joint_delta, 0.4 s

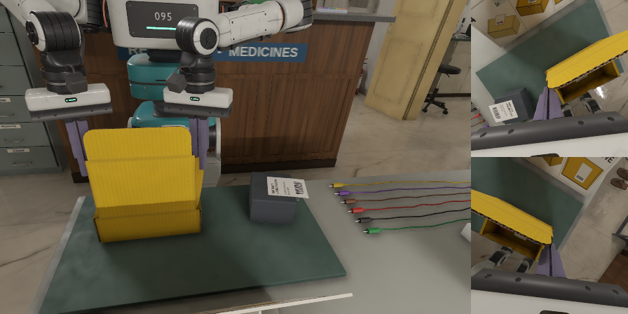R joints 114 17 -126 73 -61 69 20, 567 -131 986, 6 0 -100, 41 -91 2, 2. L joints 103 20 -105 76 -79 81 37, 550 101 984, 6 1 -100, -29 -96 -2, 2. Torso joints 393. Base. Camera 1079 102 1329, -84 12 -53, 11 99 5

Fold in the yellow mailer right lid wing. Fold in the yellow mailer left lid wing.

R525518492599441434766498 L516507481580459456756498
